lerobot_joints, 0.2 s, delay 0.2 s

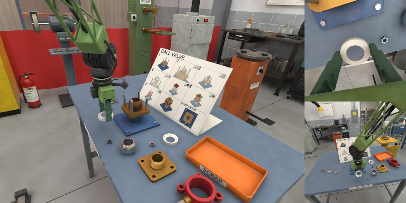R joints -17 42 100 0 38 47, 844 237 70, 0 0 -100, -50 -86 0, 59. Torso joints 588. Base. Camera 394 -186 466, 79 39 -48, 46 -89 5
{"j1.pos": -16.8, "j2.pos": 42.4, "j3.pos": 99.6, "j4.pos": 0.0, "j5.pos": 38.1, "j6.pos": 47.0, "grip.pos": 56, "t1.pos": 587.8, "forward.pos": 0.0, "left.pos": 0.0, "turn_left.pos": 0.0}

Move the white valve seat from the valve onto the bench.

{"j1.pos": -17.0, "j2.pos": 45.6, "j3.pos": 101.2, "j4.pos": 0.2, "j5.pos": 33.3, "j6.pos": 47.1, "grip.pos": 53, "t1.pos": 587.9, "forward.pos": -0.2, "left.pos": 0.0, "turn_left.pos": 0.0}
